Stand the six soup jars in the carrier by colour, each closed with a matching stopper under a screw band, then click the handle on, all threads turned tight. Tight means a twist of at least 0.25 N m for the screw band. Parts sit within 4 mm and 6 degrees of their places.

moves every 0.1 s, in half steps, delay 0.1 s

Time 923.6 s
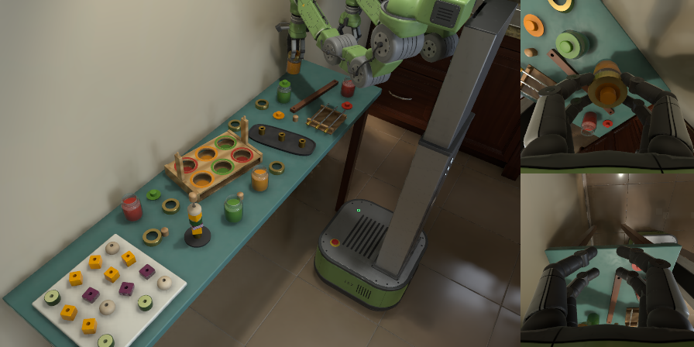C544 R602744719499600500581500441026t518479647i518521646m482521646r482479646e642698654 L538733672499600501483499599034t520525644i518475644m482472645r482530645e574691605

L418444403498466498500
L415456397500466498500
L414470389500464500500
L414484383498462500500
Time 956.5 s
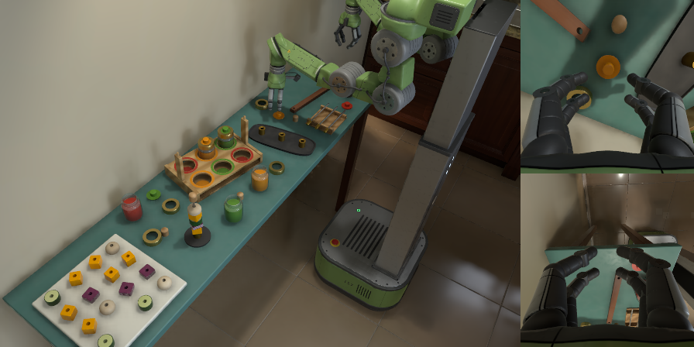C544 R602744719500600500581500441026t518479647i518521646m482521646r482479646e642697654 L520762624501600500490500400056t519536646i518464647m482464647r482536646e576699571

hold
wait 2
L500500496
L498500496
L498500496
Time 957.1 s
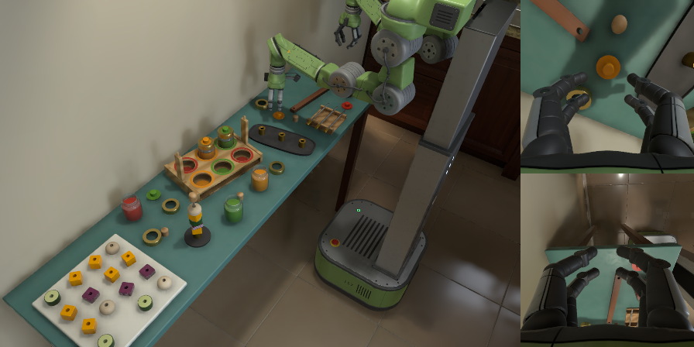C544 R602744719499600500581500441026t518479647i518521646m482521646r482479646e642697654 L520762623501600500490500400056t519536646i518464647m482464647r482536646e576699571

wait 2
L502498498
Lt500498501i500503500m500503500r500498501
L502498498500500502500t500492501i500509500m500508500r500492501
Lt500489500i500512500m500512500r500488500
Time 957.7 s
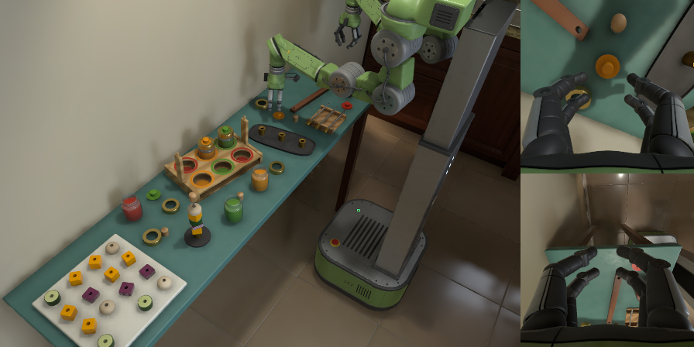C544 R602744719499600500581500441026t518479647i518521646m482521646r482479646e642697654 L520762623501600500490500400054t519535647i518465647m482465647r482536646e576699571

Lt500488500i500512500m500512500r500488500
Lt500495499i500507499m500507499r500493499
Lt500484495i500522492m500522493r500478493
Lt500498500i500502500m500502500r500497500
